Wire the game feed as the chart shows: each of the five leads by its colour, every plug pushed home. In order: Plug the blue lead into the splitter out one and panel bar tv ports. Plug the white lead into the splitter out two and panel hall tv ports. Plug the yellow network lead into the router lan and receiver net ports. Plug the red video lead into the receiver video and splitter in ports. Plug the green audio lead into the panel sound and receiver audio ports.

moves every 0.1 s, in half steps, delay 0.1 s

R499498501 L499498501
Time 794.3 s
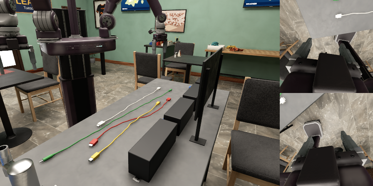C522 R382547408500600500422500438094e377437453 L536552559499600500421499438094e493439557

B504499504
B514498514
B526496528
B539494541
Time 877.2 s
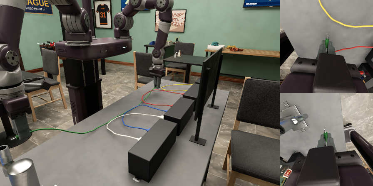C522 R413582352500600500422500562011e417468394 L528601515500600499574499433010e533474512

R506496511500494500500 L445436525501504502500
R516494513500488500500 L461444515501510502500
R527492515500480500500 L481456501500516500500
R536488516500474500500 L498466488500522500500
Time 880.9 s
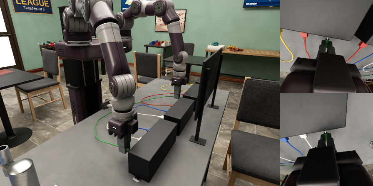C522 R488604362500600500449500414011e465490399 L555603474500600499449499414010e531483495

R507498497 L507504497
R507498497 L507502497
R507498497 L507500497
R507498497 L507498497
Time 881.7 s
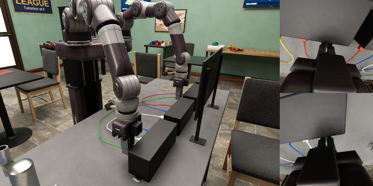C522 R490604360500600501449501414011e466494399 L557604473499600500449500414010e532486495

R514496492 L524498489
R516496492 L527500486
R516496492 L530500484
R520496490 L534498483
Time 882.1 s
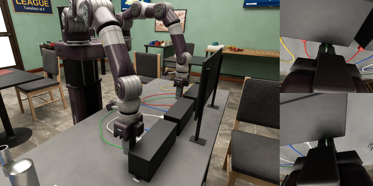C522 R492604359499600501449500414011e467495399 L557604472497600502448500414011e532487495

R522496490 L535496480
R524496489 L537496480
R527496486 L541496478
R504500499499500498500 L504502500500500500500
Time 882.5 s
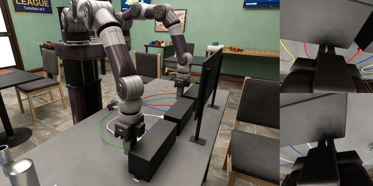C522 R492604359499600501448500414011e468497399 L558604472496600502448500414011e533489495

hold
R501498502
hold
hold
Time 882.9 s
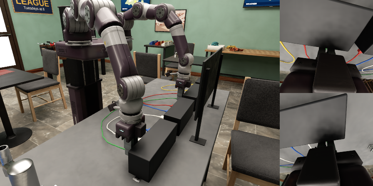C522 R493604359499600501448500414011e467496399 L559605472496600503448500414010e533488495

hold
R501496502497498497500
R499496503497498497514 L499500503
hold
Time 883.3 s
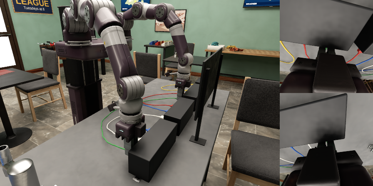C522 R493604359500600500449500414011e467495399 L559605472496600503448500414010e532488495

hold
hold
hold
hold
hold
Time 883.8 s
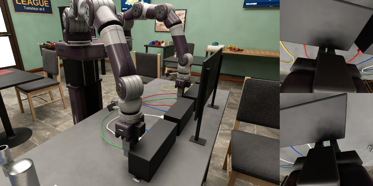C522 R493604359500600500449500414025e467494399 L559605472496600503448500414010e532488495

hold
hold
hold
R498496505
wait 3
L501498502
L504498500
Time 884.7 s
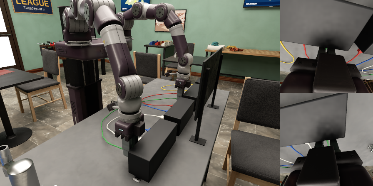C522 R493603359500600500449500414025e467494399 L559605472496600503448500414010e532488495

L507498497
L511498496
L514498492
L518498491
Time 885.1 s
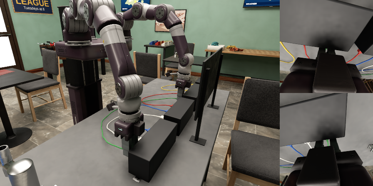C522 R492603359500600500449500414025e467494399 L559605472495600503448500414010e533489495

R503500501 L522498490
L525498486497500497500
L527498486
hold
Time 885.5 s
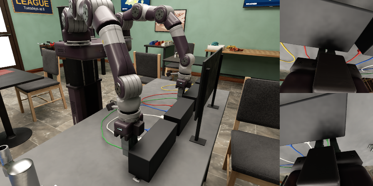C522 R492603359501600500449500414025e467495399 L559605472493600505448500414011e533491495

hold
L504502500500500500500
hold
hold
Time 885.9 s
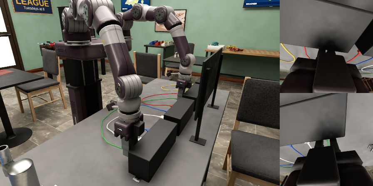C522 R493603359500600500449500414025e467494399 L559605472492600505448500414010e533491495

hold
hold
hold
L499494503497500497500
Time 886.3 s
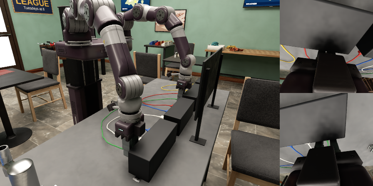C522 R493603359500600500449500414025e467494399 L559606472492600505448501414010e533491494

L489492506496500495500
L474490516495500493500
L460492526495500491500
L457496527495500491500
